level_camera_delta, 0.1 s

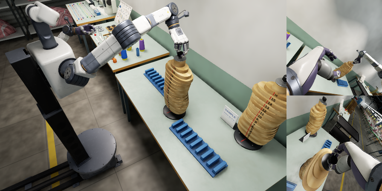R 181 506 863, 0 100 -1, 48 0 -88, 26, tips 15 26 124, 24 67 125, 6 68 125, -10 43 56, -22 42 51. L -428 522 1279, 65 -1 -76, -76 8 -65, 44, tips 15 -17 125, 23 -76 126, 6 -77 125, -10 -40 66, -21 -39 59. Base. Camera 998, -4 69 72, 100 6 0

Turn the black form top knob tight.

R500500500500500500499t500499500i500501500m500501500r500500500l500500500 L500500500500500500501t500500500i500500500m500500500r500500500l501500499 B500500500
